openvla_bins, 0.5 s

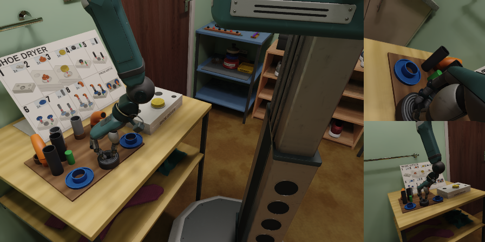R -224 99 757, -2 81 59, -99 5 -11, 9, tips 15 36 125, 24 58 126, 7 61 126. Base. Camera 577, 2 -81 -59

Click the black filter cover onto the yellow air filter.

136 103 129 128 138 133 0 129 138 123 127 122 126 127 122 125 128 128 128
